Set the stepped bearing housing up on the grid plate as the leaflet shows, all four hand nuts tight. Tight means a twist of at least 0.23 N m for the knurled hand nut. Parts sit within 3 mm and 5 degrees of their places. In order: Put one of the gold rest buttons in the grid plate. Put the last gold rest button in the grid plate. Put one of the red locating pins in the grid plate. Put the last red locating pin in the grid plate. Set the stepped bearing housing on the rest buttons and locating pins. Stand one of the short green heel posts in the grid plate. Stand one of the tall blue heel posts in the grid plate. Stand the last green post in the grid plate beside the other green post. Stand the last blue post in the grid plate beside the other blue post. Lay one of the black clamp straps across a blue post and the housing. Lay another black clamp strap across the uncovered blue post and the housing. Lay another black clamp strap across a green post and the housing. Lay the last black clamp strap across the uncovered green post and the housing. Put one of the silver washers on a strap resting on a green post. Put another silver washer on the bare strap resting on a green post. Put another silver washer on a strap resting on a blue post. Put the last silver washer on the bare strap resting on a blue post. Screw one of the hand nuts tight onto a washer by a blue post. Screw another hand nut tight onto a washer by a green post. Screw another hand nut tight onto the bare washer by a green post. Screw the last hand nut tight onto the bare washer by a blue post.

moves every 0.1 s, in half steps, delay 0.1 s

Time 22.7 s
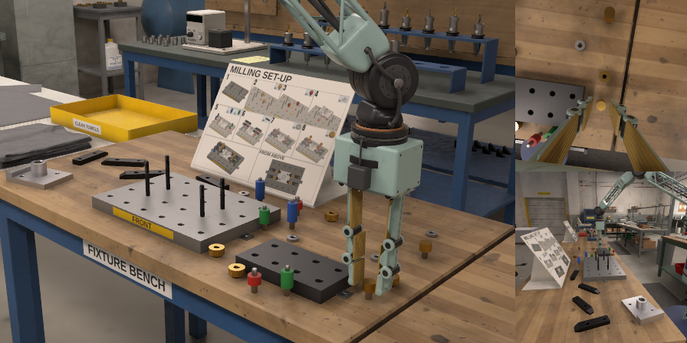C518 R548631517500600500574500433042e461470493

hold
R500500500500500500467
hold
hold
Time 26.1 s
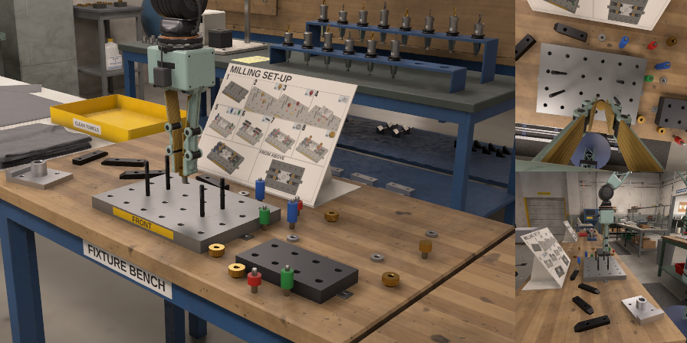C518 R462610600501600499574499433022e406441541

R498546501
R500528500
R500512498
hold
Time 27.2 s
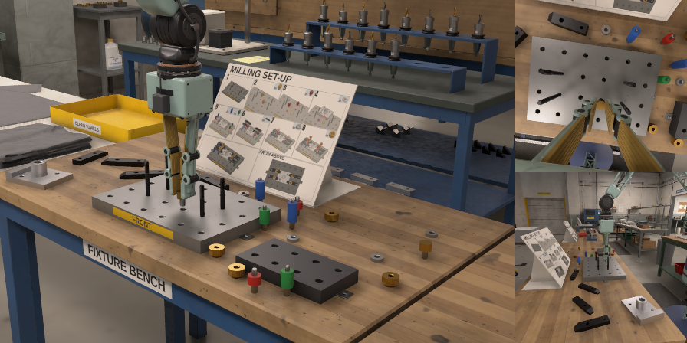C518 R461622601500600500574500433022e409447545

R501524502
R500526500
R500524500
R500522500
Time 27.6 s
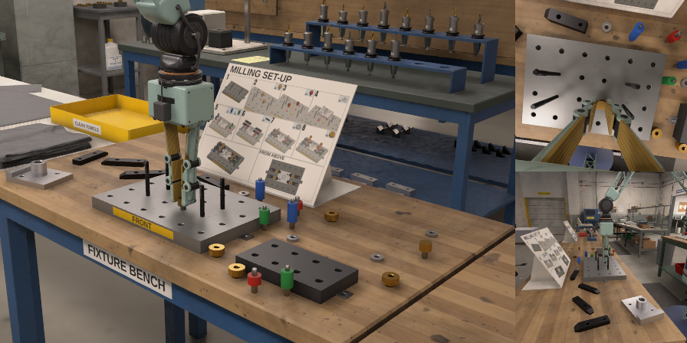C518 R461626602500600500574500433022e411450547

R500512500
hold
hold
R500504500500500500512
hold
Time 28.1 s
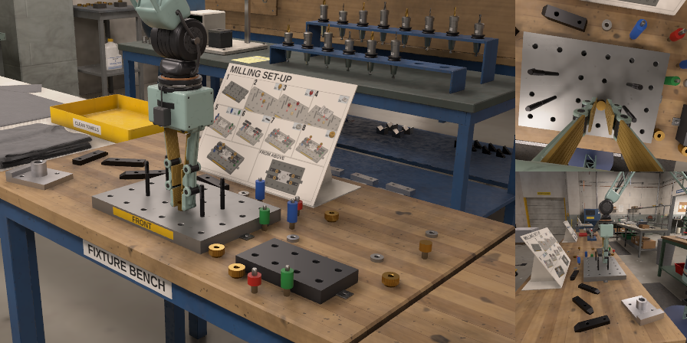C518 R461628602500600500574500433022e412451548

hold
hold
R500500500
hold
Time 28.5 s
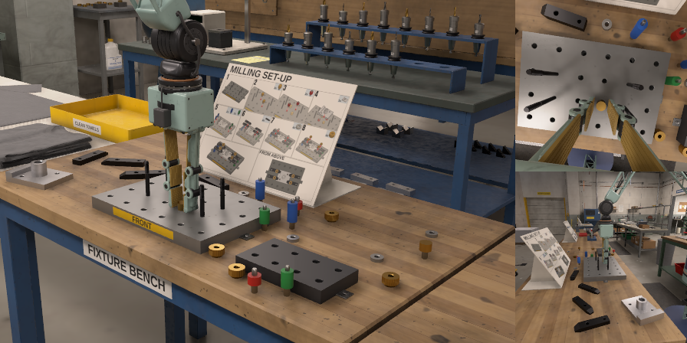C518 R461629602500600500574500433035e412452548

hold
hold
R500488500
R500470500500500500507
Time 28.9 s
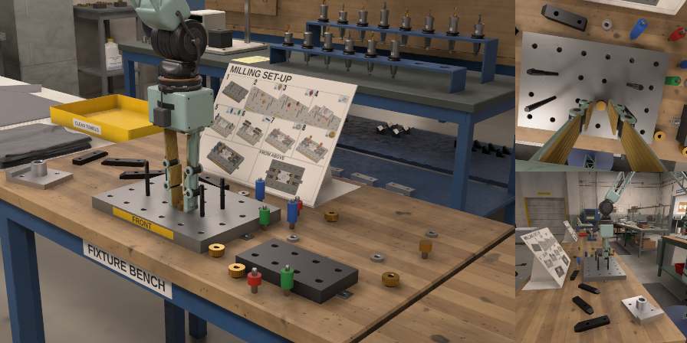C518 R461629602500600500574500433035e412451548

R502442499
R509422498
R520410492
R534414487
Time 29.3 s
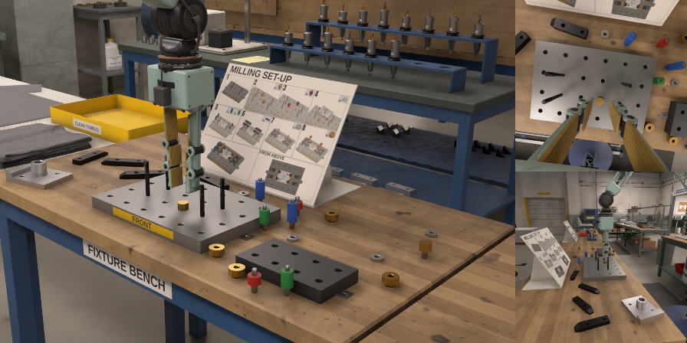C518 R462615601501600501574500433042e408445544

R554440482
R571468476
R589490470
R599498464
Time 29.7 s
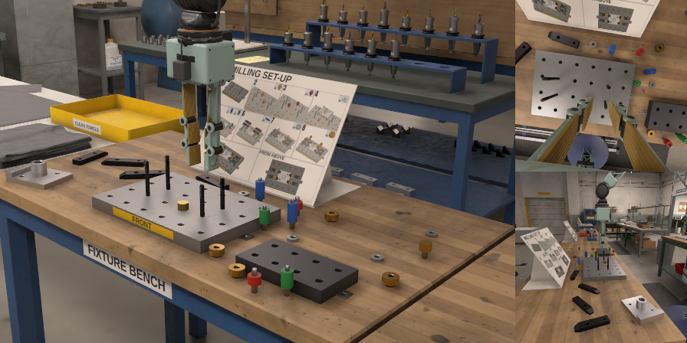C518 R472604598500600500574500433042e409441536

R603502463
R603504463
R603502465
R603502463
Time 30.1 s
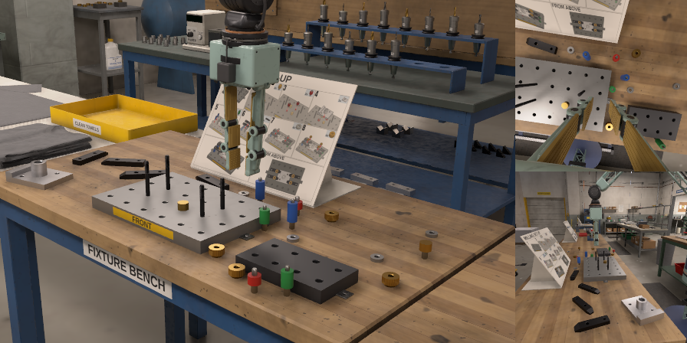C518 R496604589499600500574501433042e422447532

R603502463
R603502463
R603502465
R603504463
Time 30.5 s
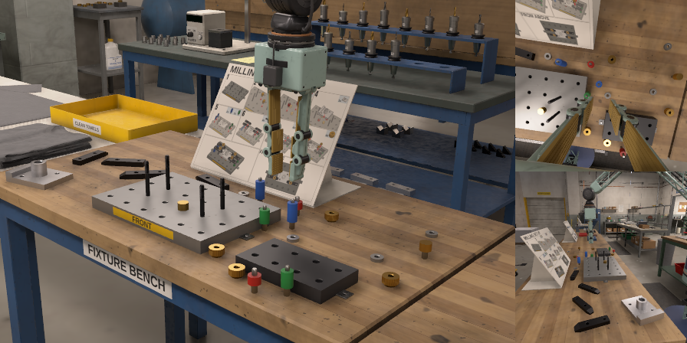C518 R517604581498600500574501433042e434455527

R603504463
R603506463
R603508465
R603510465
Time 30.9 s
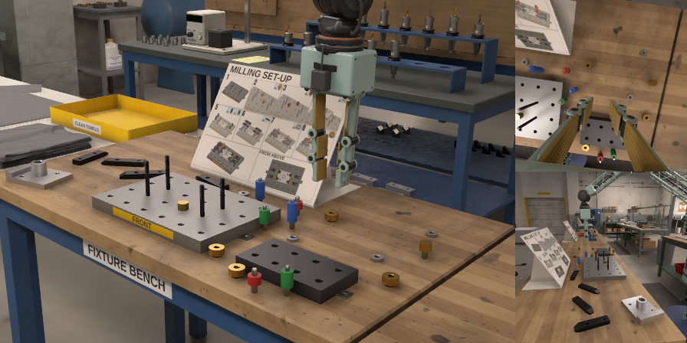C518 R539604573498600500574501433042e446466523

R603512463
R603516465
R603522465
R600530466
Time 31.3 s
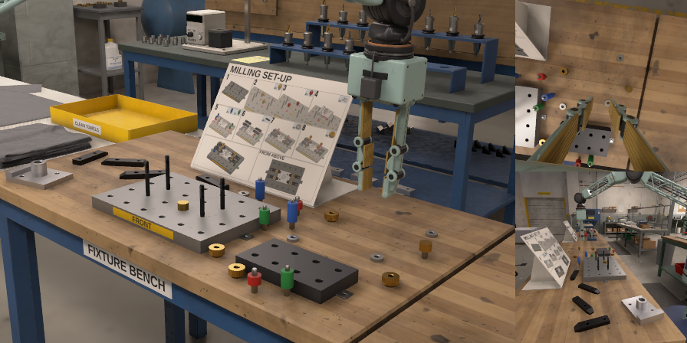C518 R561606565498600500574501433042e459482519

R592540468
R580548474
R558554481
R535554490
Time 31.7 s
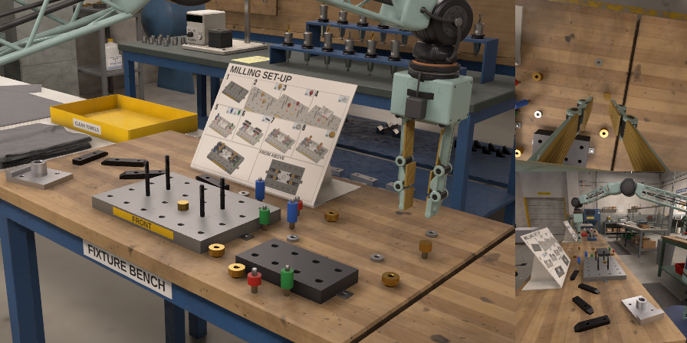C518 R579614558498600500574501433042e472505515

R515542497
R506528499
R502512500
hold
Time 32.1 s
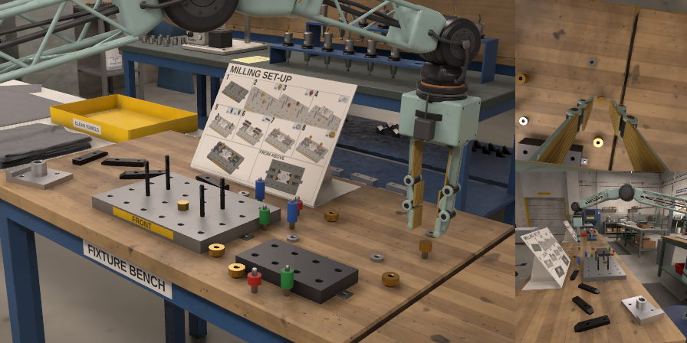C518 R582622557499600500574501433042e475514515

hold
hold
hold
hold
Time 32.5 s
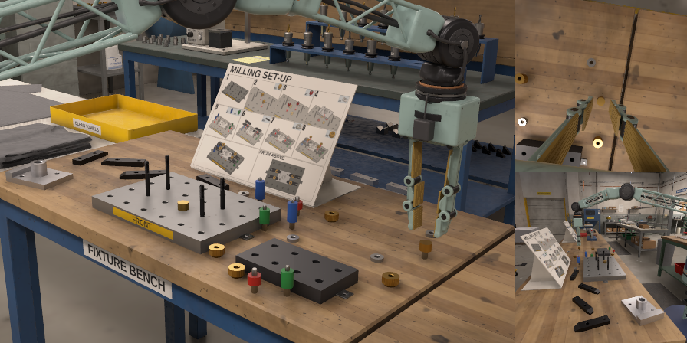C518 R582622557500600500574500433042e475513515

hold
R500510502
R500520502
R500534500
R500538500
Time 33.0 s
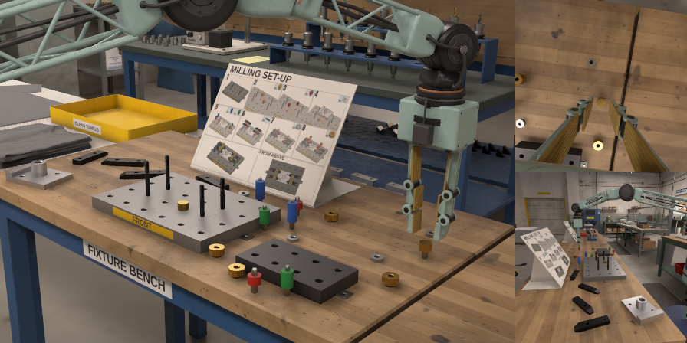C518 R582625558500600500574500433042e475514515

R500530500
R500520500
R500508500
hold
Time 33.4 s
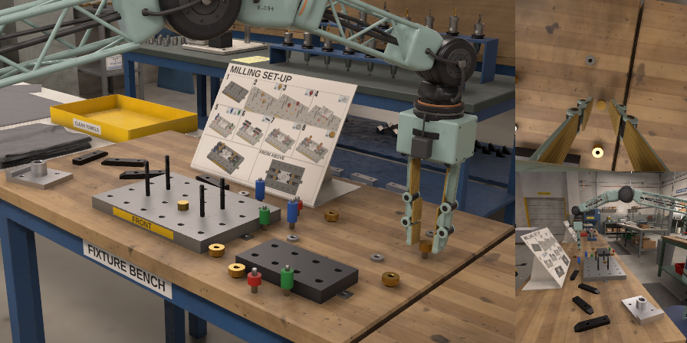C518 R582631558500600500574500433042e476517515

hold
R500498500500500500460
R500500500500500500460
R500500500500500500460
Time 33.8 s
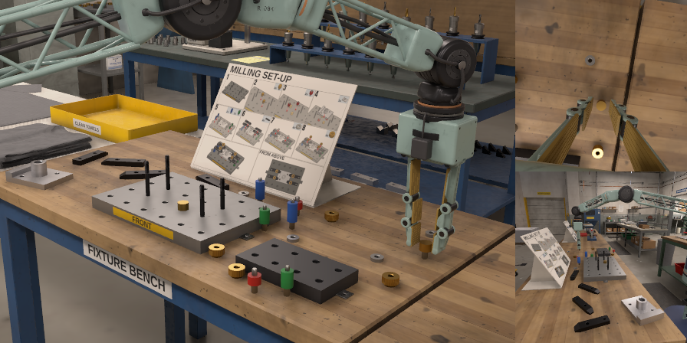C518 R582631558500600500574500433042e476517515

R500500500500500500461
hold
hold
hold
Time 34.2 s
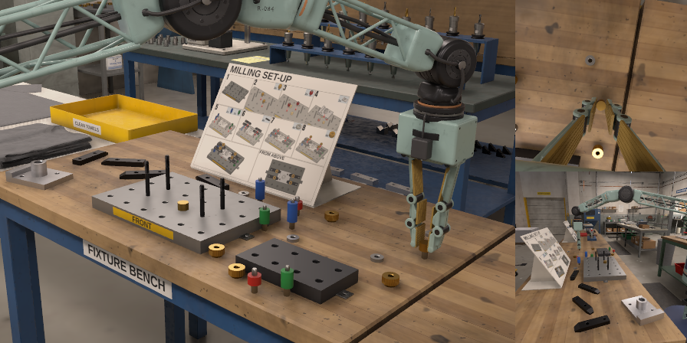C518 R582631558500600500574500433022e476517515

hold
R500488500
R498472501
R486446507
R470432515
R447426526
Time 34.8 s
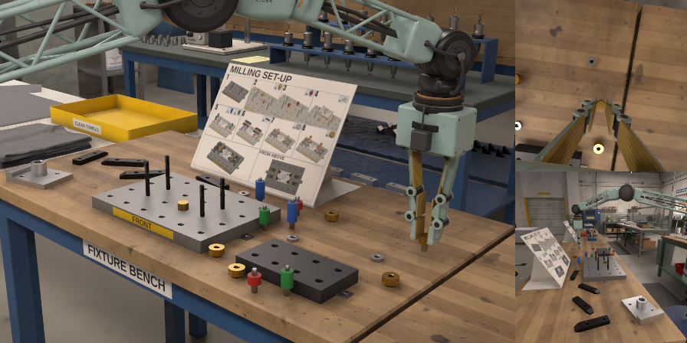C518 R581627558500600500574500433022e474512515

R430436537
R418450544
R411462547
R408472550
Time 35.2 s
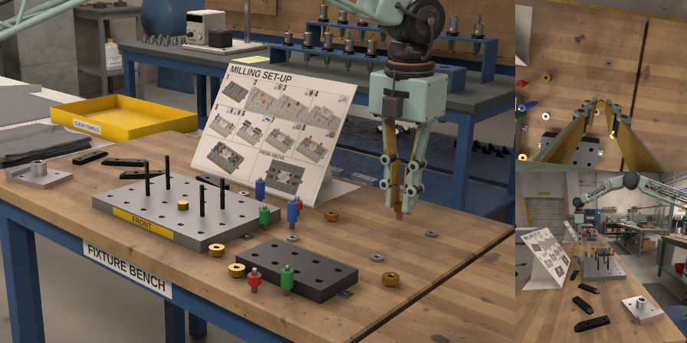C518 R567612565502600500574499433022e464490519

R407478548
R407484548
R406486550
R406488550
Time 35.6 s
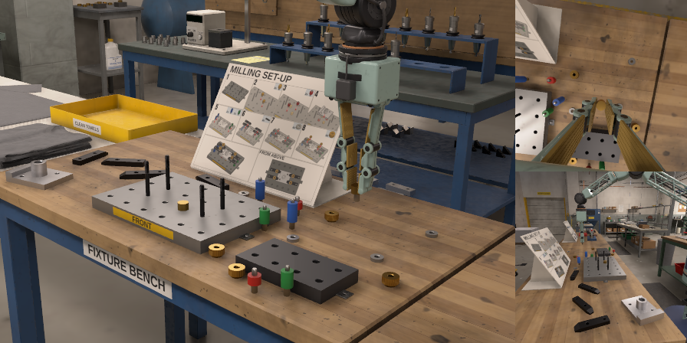C518 R550608575502600500574499433022e452474524

R406492550
R406496550
R406498550
R404500551
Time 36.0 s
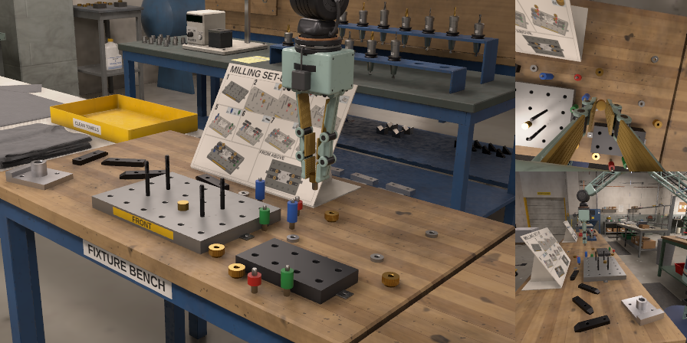C518 R527606587502600500574499433022e440464530

R404498549
R406498550
R406498550
R406500550
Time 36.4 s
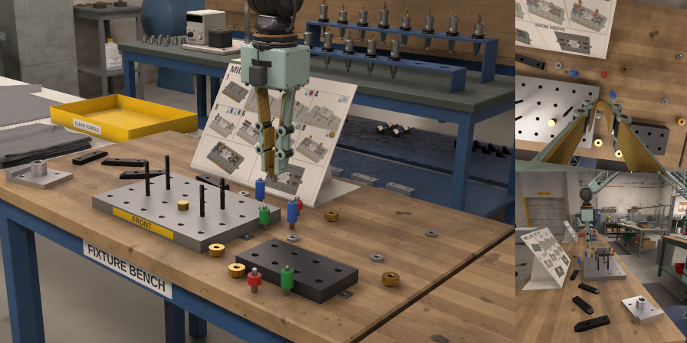C518 R507606598502600500574499433022e429456536

R407502548
R406504550
R406508550
R406512550
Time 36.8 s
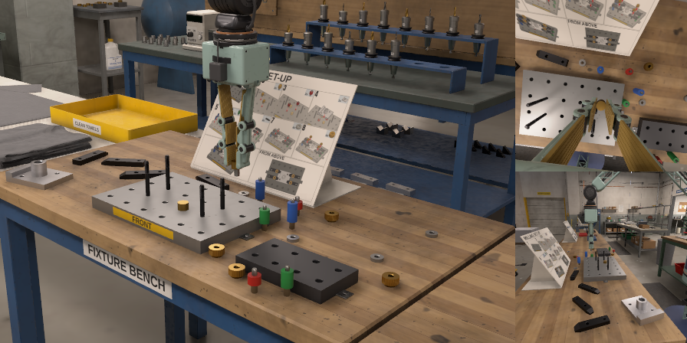C518 R487607608501600500574499433022e418452543

R407518548
R414532543
R425540538
R448548527
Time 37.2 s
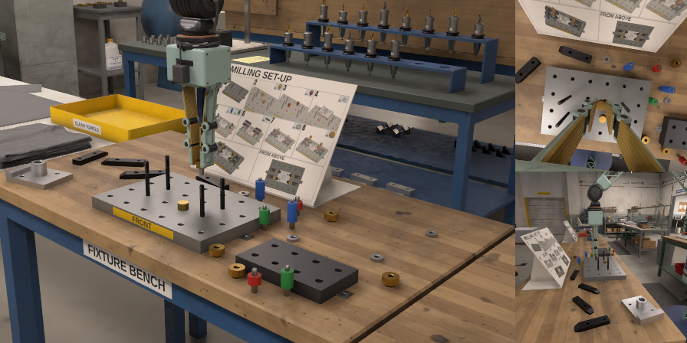C518 R467611619501600499574499433022e408450550

R470546515
R488536507
R498524501
R500512498
